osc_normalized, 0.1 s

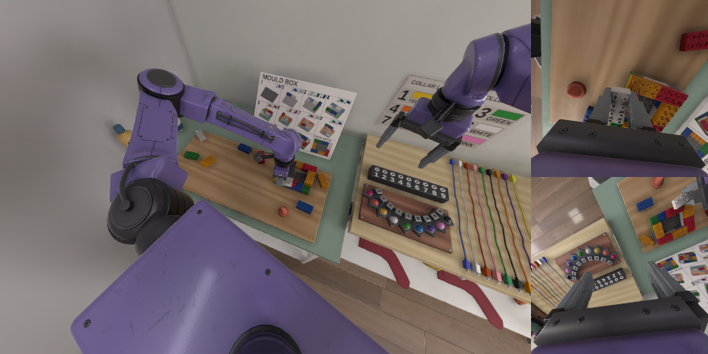R 538 -56 355, 0 0 -100, 0 100 0, 94. L 419 212 96, -1 1 -100, 92 40 0, 31. Base. Head 38 59. Camera 104 42 703, 40 31 -86, 61 -79 0

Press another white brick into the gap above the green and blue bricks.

[0.000, 0.000, 0.000, 0.000, 0.000, 0.000, -1.00, 0.063, -0.096, -0.011, 0.002, 0.001, -0.055, 1.00, 0.000, 0.000, 0.000, 0.000, 0.000]
